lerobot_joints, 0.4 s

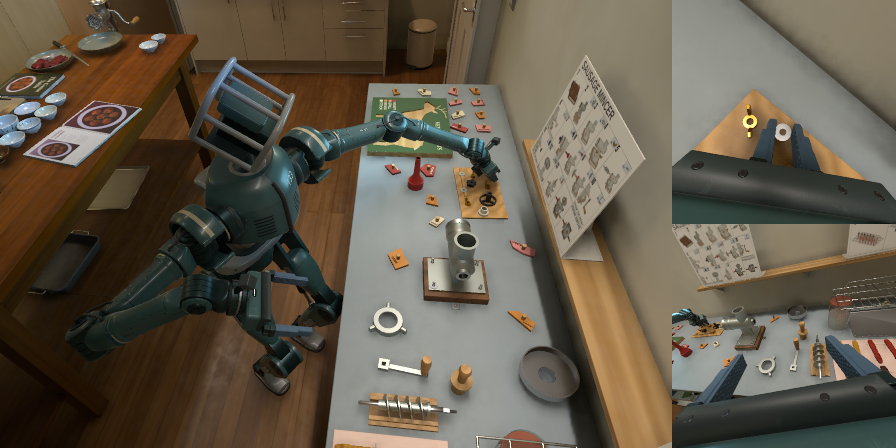R joints 93 86 -60 124 -68 50 -2, 431 -240 370, 66 64 -40, 70 -72 0, 110. L joints 84 70 -109 43 -99 44 47, 474 772 24, 28 50 -82, 87 -48 0, 21. Torso joints 347. Base. Camera 806 -557 1118, -45 52 -73, 79 61 -5
{"right_j1.pos": 93.2, "right_j2.pos": 86.4, "right_j3.pos": -60.4, "right_j4.pos": 123.9, "right_j5.pos": -67.7, "right_j6.pos": 50.3, "right_j7.pos": -2.2, "right_grip.pos": 100, "left_j1.pos": 83.7, "left_j2.pos": 69.7, "left_j3.pos": -108.7, "left_j4.pos": 43.2, "left_j5.pos": -98.8, "left_j6.pos": 44.0, "left_j7.pos": 46.5, "left_grip.pos": 20, "t1.pos": 347.2, "forward.pos": 0.0, "left.pos": 0.0, "turn_left.pos": 0.0}

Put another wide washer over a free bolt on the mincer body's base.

{"right_j1.pos": 93.2, "right_j2.pos": 86.4, "right_j3.pos": -60.4, "right_j4.pos": 124.0, "right_j5.pos": -67.7, "right_j6.pos": 50.3, "right_j7.pos": -2.1, "right_grip.pos": 100, "left_j1.pos": 93.0, "left_j2.pos": 79.5, "left_j3.pos": -107.3, "left_j4.pos": 60.9, "left_j5.pos": -106.2, "left_j6.pos": 52.5, "left_j7.pos": 45.6, "left_grip.pos": 17, "t1.pos": 347.1, "forward.pos": 0.1, "left.pos": -0.1, "turn_left.pos": 0.0}
